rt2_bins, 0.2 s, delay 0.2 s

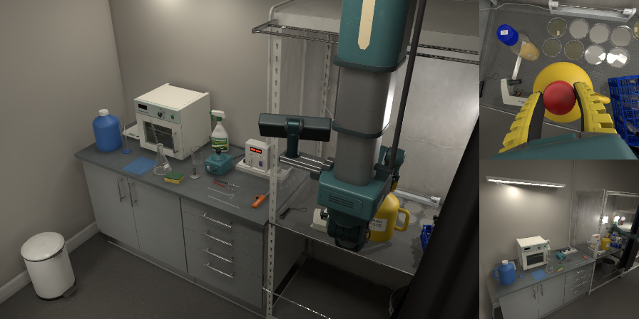R 38 -623 248, 17 -34 -93, -90 -45 0, 53. Base. Camera -304 1066 1369, 47 -72 -51, -84 -54 -1

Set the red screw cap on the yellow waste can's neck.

0 127 128 128 127 128 81 135 128 128 128
